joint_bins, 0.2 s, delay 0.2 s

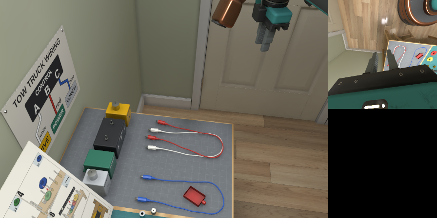R joints 81 2 84 1 93 -78, 163 -606 287, 2 -1 -100, 5 100 0, 26. Camera 601 22 780, -17 -67 -73, -97 24 0

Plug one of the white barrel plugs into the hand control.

116 128 137 130 117 146 60
